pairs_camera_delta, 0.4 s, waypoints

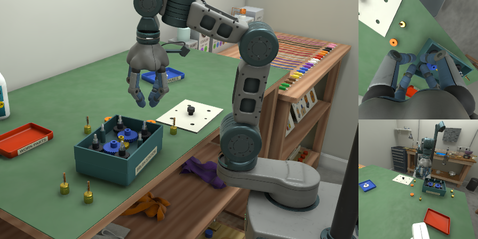R -87 -56 1148, -5 89 45, -58 34 -74, 21, tips 0 -20 157, 20 0 157, 0 20 157, -20 0 158. Base. Camera 1653, 5 -90 -44

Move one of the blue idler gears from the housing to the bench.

position x=-46 y=+38 z=-57 rotation rx=+0.2 ry=-12.5 rz=-5.8 grip=+1 thumb thumb_x=+0 thumb_y=+0 thumb_z=+0 index index_x=+0 index_y=+0 index_z=+0 middle middle_x=+0 middle_y=+0 middle_z=+0 ring ring_x=+0 ring_y=+0 ring_z=+0
